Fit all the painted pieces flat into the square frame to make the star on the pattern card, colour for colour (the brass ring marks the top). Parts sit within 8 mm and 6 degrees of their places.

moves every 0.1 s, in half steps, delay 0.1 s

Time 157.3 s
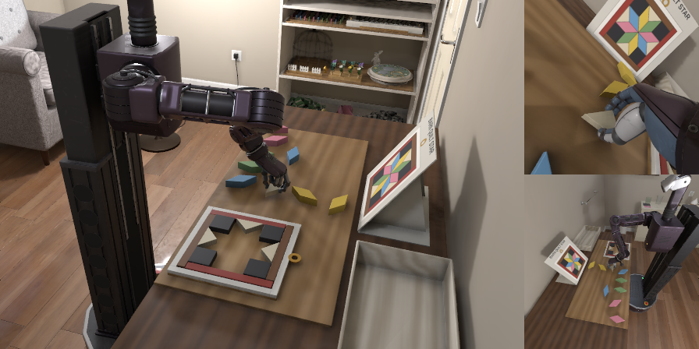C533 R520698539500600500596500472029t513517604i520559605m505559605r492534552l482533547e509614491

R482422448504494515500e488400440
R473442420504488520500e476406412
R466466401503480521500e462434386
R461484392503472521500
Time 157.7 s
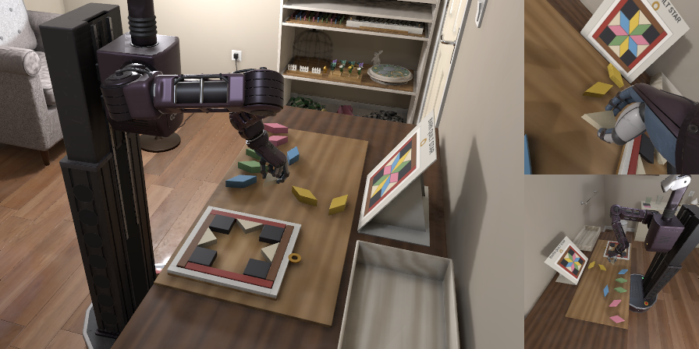C533 R516685527489599502597511478029t513517604i520559605m505559605r492535551l482534546e504598474

R460492390502464521500e431486357
R459496391501456516500e411510348
R461498397500450511500e394524355
R461500401499446508500e380528368
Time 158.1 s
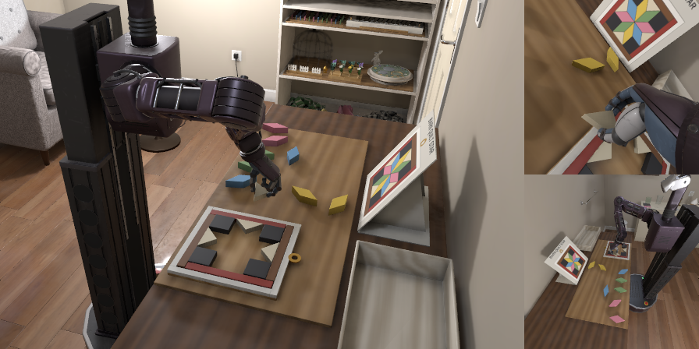C533 R508683504477597499597523505029t513517604i520559605m505559605r492535551l482534546e487598444

R463502406498442504500e373528392
R465502414499440502500e371524411
R468502422499440497500e377528433
R470502425500440496500e379530447
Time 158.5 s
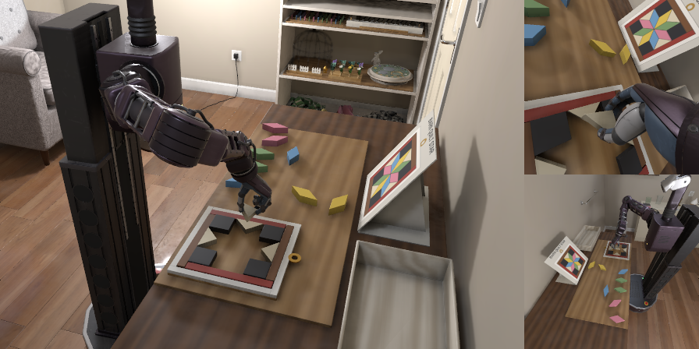C533 R501684485477597490587525543029t513517604i520559605m505559605r492535551l482534546e462604424

R471504429502440496500e388536462
R473506433502440496500e402538475
R474514436504440495500e418536482
R475520438504438495500e433530494
